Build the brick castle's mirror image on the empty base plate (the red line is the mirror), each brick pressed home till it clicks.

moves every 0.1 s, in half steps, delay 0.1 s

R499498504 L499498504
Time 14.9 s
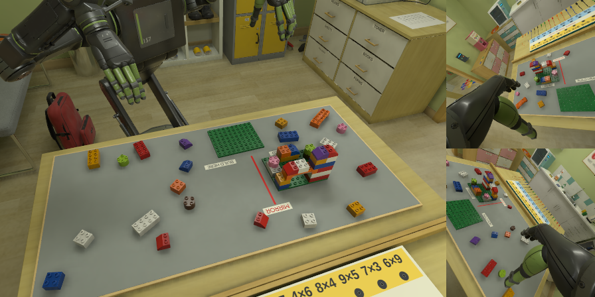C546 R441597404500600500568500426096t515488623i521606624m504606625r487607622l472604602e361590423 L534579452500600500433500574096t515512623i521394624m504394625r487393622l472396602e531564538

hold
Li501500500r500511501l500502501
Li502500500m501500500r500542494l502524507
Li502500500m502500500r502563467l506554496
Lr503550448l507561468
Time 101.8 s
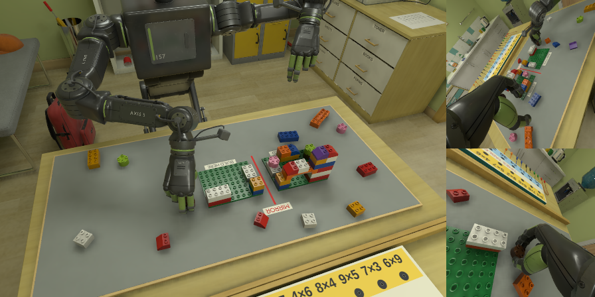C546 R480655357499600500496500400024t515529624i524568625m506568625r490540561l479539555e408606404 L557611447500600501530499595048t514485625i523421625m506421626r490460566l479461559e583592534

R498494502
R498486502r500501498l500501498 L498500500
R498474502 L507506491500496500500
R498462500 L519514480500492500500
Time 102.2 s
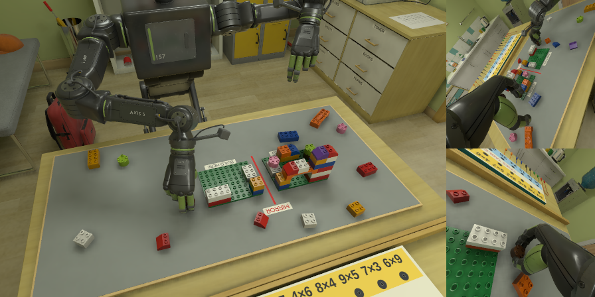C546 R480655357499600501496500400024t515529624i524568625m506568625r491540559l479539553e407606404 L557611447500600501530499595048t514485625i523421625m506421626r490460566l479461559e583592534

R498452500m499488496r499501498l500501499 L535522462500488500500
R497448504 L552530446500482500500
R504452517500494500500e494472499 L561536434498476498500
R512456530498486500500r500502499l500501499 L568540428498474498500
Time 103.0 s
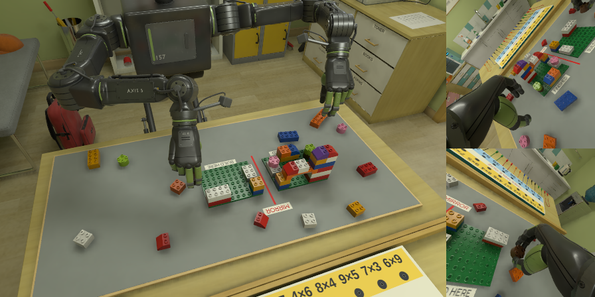C546 R485639368500600500512500401024t515529624i524568625m505568625r490543556l478542551e406599404 L581627422499600501500499600048t514485625i523421625m506421626r490460566l479461559e584588519

R518542545502480500500 L571550423498474498500
R509542523500490498500e498520502 L571552423498472500500
R503532510500496498500e498514502 L568548426498474500500
R499518504e502506500 L562544430498476498500
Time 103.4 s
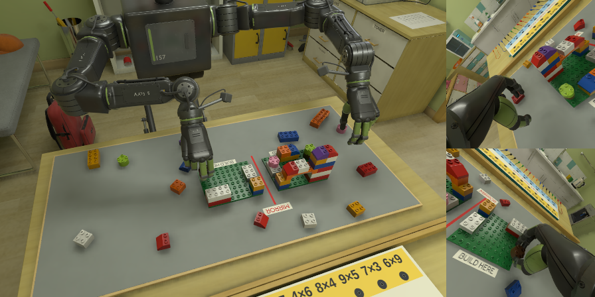C546 R490648378500600500528500404024t515529624i524568625m505568625r490543556l478542551e405604404 L598639406499600502479498598048t514485625i523421625m506421626r490460566l479461559e583586502

Re500504500 L552538442498478498500
R496498501 L540526457496482497500
L524512473496490497500
L510506485498494500500
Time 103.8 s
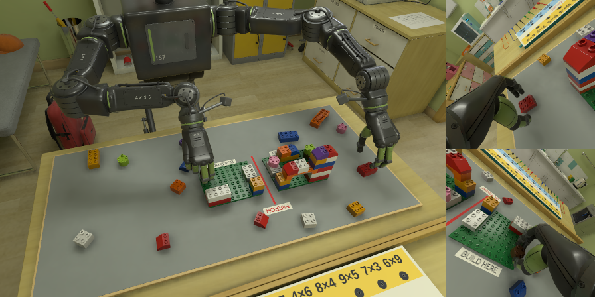C546 R490650378500600500528500404024t515529624i524568625m505568625r490543556l478542551e405605404 L610648393500600501464499593048t514485625i523421625m506421626r490460566l479461559e578589485

L503500494
hold
hold
hold
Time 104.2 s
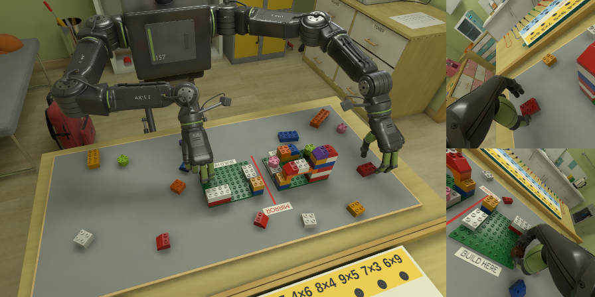C546 R490650378500600500528500404024t515529624i524568625m505568625r490543556l478542551e405605404 L612649390500600500461500592048t514485625i523421625m506421626r490460566l479461559e577591482

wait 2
R498500502500498500500
R499502506498496502500
R497506506498494502500
R497508504
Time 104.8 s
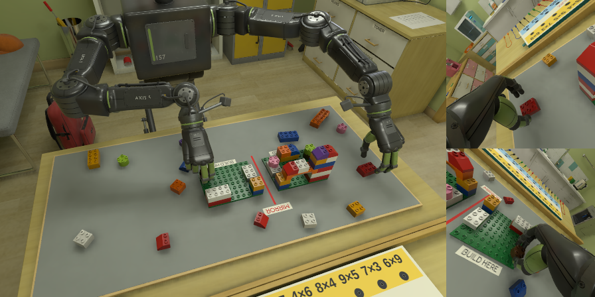C546 R490651378500600499530500404024t515529624i524568625m505568625r490543556l478542551e405605404 L612649390500600500461500592048t514485625i523421625m506421626r490460566l479461559e577591482

R498508502
R498506502
R498502500
R499500496
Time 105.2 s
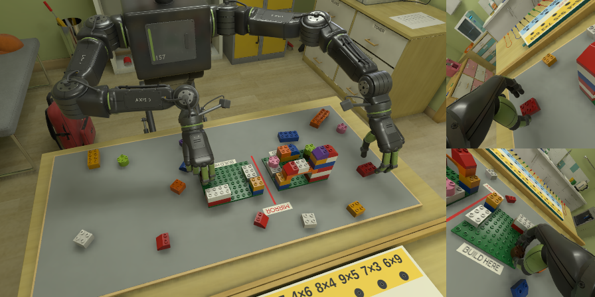C546 R490653379499600499531499405024t515529624i524568625m505567625r490543556l478542551e405606404 L612649390500600500461500592048t514485625i523421625m506421626r490460566l479461559e577591482

R500500498
R502500502
R501500506
R497500508
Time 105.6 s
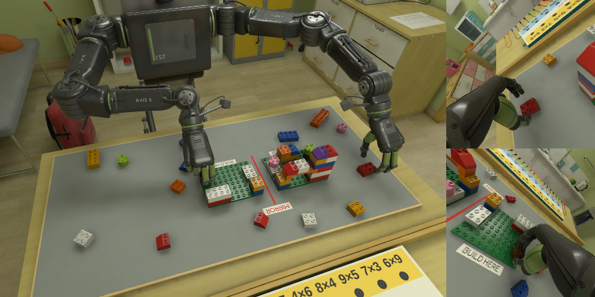C546 R490653378499600499531499405024t515529624i524567625m505567625r490543556l478542551e405606404 L612649390500600500461500592048t514485625i523421625m506421626r490460566l479461559e577591482

R493500505t501524492
R490502501
R492504499
R496506501
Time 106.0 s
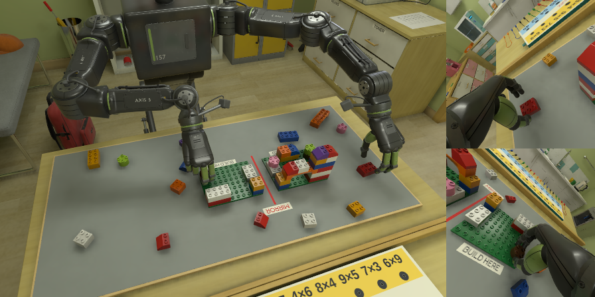C546 R490653379500600499531499405024t515529624i524568625m505567625r490543556l478542551e405606404 L612649390500600500461500592048t514485625i523421625m506421626r490460566l479461559e577591482

R498510502
R497514504
R496518503
R496522503
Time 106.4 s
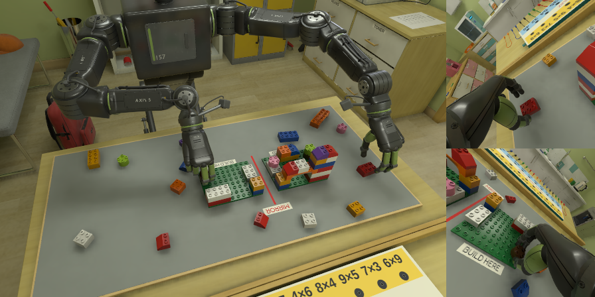C546 R490653379500600498531498405024t515529624i524567625m505567625r490543556l478542551e405607404 L612649391500600500461500592048t514485625i523421625m506421626r490460566l479461559e577591482

R495524505
R495526505
R498498500502500500500t503524492i499488497
hold
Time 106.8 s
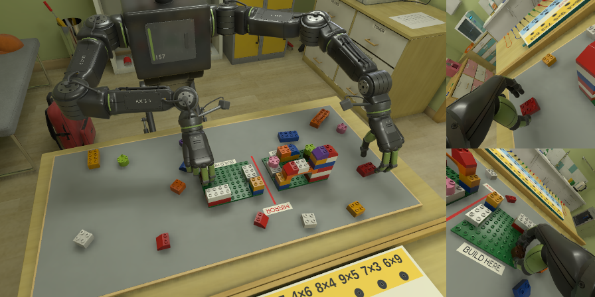C546 R490654379501600498531498405023t514529624i523567625m505567624r490543556l478542551e405607404 L612649391500600500461500592048t514485625i523421625m506421626r490460566l479461559e577591482

hold
hold
hold
hold
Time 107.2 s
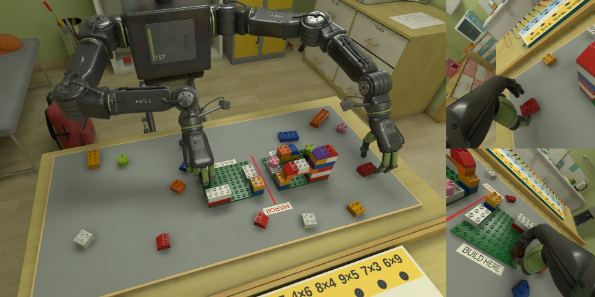C546 R490654378500600499531499405024t515529624i524567625m505567625r490543556l478542551e405607404 L612649390500600500461500592048t514485625i523421625m506421626r490460566l479461559e577591482

Rt501513496i499494498m500494498 L499504506
Rt500501500i500499500m500499500 L499512508502500502500t501499500m500501500
R497498504t500498500i500502500m500502500 L499520508t501493499i500503500m500504499
R497492504t500499500i500501500m500501500 L497522504500502502500t500496500i500504501m500503500
R498476502t500498500i500502500m500502500 L497522504t501490499i500505500m500506499r500500499l500500499
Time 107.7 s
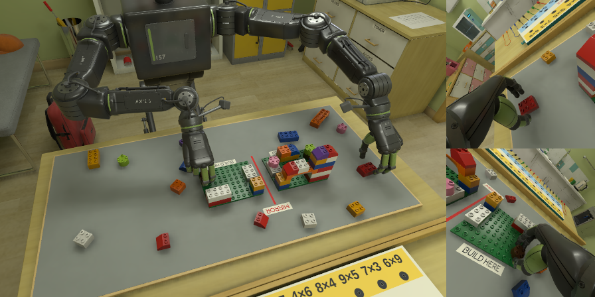C546 R490654379500600499531499405027t515527624i524569625m505569625r490543556l478542551e405607404 L612652391499600501461498592046t515483624i523422625m506423625r490460566l479461559e577592482

R496460501t500493500i500505500m500505500r500500501l500500501 L497516504t500499500m500503500r500500501l500500501
R483458506500496500500t500488500i500509500m500509500r500498504l500498504 L496508501t500492499i500505499m500505499r500500499l500500499
R469464508500490502500t500491500i499507500m501507500r500499503l500499503 L496504501t499498500i500504500m500504500r500500501l500500501
R446474513500480500500r500498506l501498505 Lt500491500i500511500m500511500
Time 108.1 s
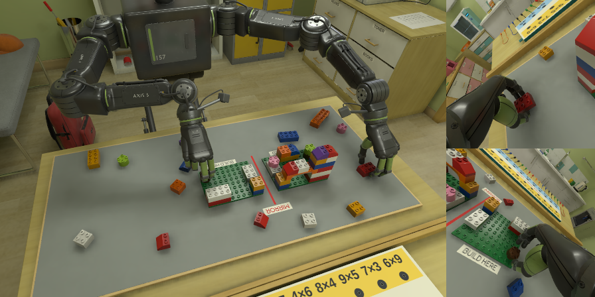C546 R488648379500600499532499405039t515520624i525574625m505574625r490542557l478541552e403604404 L612657392498600501462498593034t515477624i523427625m506428625r490460566l479461559e577594482

R425480518502474500500l500500503e410488506 Lt500502501i500505501m500502501
R406488522502468500500r500500504l500500503 Lt501487497i499505499m500505498r500499498l500500499
R400492525502464500500r500500502l500500502 Lt503470489i498510496m500511494r500500497l501500497
R396496526502464500500r500500502 Lt505460482i498516494m499516492r500500497
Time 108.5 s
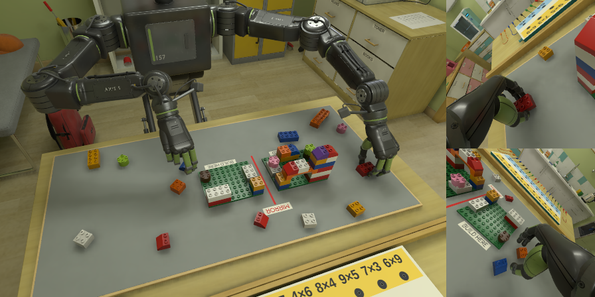C546 R473643383500600499550499413048t515516624i524578625m506578625r490541563l478540557e384602405 L612657391498600501462499593028t515475625i524432626m506432626r490460566l479461560e577594482

R396500526502464500500r500500502 L498496502t505463483i498517494r500500497l501499497
R398506527502464500500r500500502l501500501 L498492500t505462482i498521493m499520491r500500497
R398506525502464500500 L498486500t504463483m500521492r500500497l500500498
R400510525502464500500 L498474502r500500497l500500498
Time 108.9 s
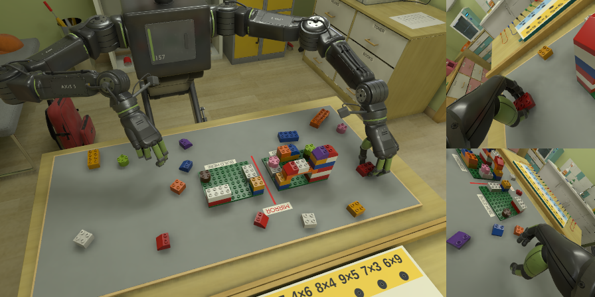C546 R453643388500600499569500428048t515515624i524578625m506578625r490541565l478540558e358603417 L612657392498600501462498593025t515471623i523431625m506431625r490460562l479461556e577595482

R406512524502466500500l500499501 L500462502
R423512520502472500500 L500450502r500499497l500499498
R440510514500478500500 L498440502
R462508509500486500500 L500432502e496466499
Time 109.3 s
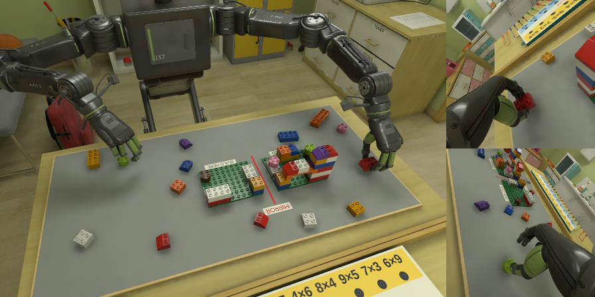C546 R432646393500600500585500448048t515515624i524578625m506578625r490541566l479539559e340602433 L612651392498600501462499593025t515472624i524431625m508431625r490460559l479460554e577592483

R481504506500492500500 L498426500t505462482m498521491r499499498l500499498
R492502503 L484422496
L467424494
L439428488r500498499
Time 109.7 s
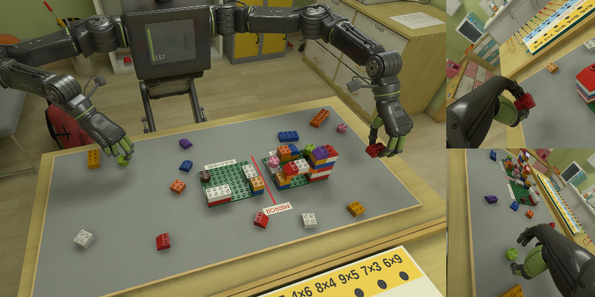C546 R425648395500600500590500456048t515515624i524578625m506578625r490540566l478539560e336602438 L611634391498600501462499593025t515472624i524431625m507431625r490458556l478459551e576584483

L414436480500502498500
L395450474e484460496
L385464473500502500500e481462487
L381480472498504502500e480470481
